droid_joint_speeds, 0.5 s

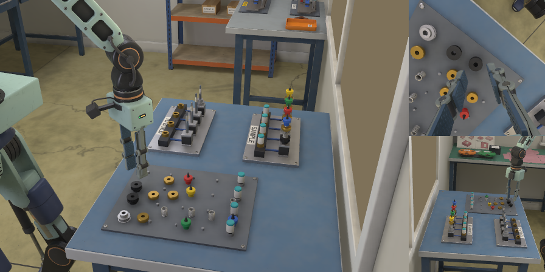R joints 30 37 43 123 -43 36 -16, 431 42 65, 1 1 -100, -86 51 0, 37. Torso joints 398. Base. Camera 863 -750 673, -27 82 -51, 95 31 0

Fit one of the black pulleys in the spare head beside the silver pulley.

[0.01, 0.02, -0.02, 0.01, -0.04, -0.03, -0.04, 0.73, 0.000, 0.000, 0.000, 0.000]
